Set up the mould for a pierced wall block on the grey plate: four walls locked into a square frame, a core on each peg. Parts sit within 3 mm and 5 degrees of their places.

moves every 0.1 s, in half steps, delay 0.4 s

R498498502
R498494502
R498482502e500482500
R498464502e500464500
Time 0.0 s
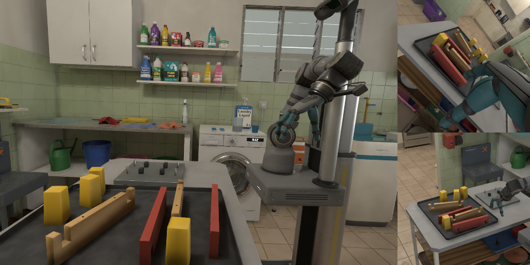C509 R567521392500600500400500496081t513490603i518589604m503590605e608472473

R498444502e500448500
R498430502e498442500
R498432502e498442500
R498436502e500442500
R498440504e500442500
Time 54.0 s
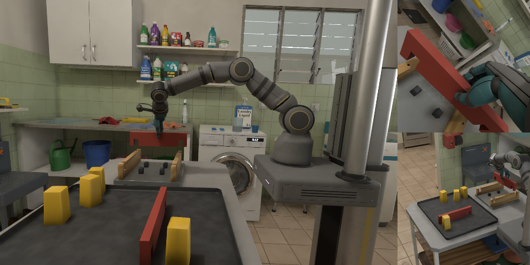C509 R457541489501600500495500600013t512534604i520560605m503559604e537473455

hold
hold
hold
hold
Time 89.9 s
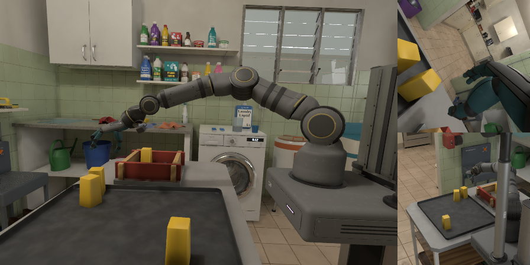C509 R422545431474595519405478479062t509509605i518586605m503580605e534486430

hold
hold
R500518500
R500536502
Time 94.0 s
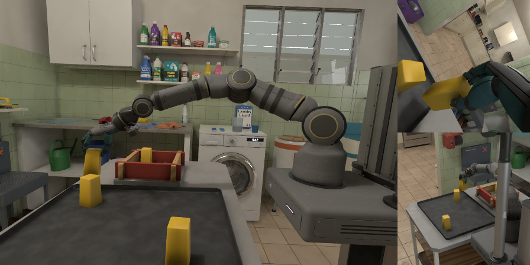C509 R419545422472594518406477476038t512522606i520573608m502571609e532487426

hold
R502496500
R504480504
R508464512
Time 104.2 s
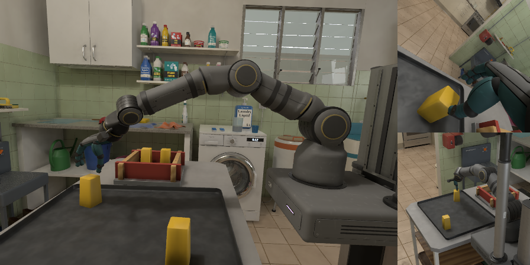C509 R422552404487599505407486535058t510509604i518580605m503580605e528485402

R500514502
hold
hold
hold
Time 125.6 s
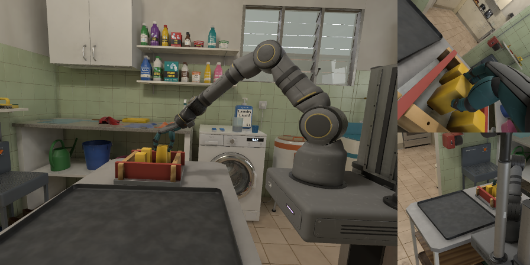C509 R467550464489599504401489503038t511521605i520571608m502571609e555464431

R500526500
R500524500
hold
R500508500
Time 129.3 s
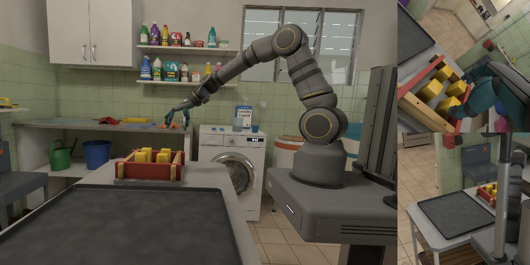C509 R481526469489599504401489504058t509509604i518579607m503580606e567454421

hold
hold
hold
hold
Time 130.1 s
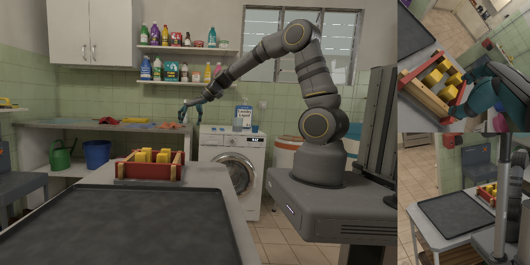C509 R492522473489599504401489504057t509509604i518579607m503579605e572452419

hold
hold
hold
hold
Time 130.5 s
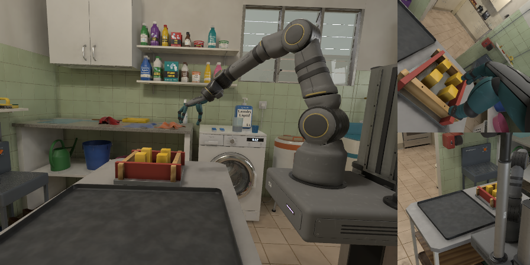C509 R492522473489599504401489504057t509509604i518579607m503579605e572452419

hold
hold
hold
hold
hold
hold
hold
Ri500503499
hold
hold
hold
hold
hold
hold
hold
hold
hold
hold
hold
hold
hold
hold
hold
hold
hold
hold
hold
hold
hold
hold
hold
hold
hold
hold
hold
Ri500503499
hold
hold
hold
hold
hold
hold
hold
hold
hold
hold
hold
hold
hold
hold
hold
hold
hold
hold
hold
hold
hold
hold
hold
hold
hold
hold
hold
Ri500503499
hold
hold
hold
hold
hold
hold
hold
hold
hold
hold
hold
hold
hold
hold
hold
hold
hold
hold
hold
hold
hold
hold
hold
hold
hold
hold
hold
Ri500503499
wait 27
Ri500503499
done
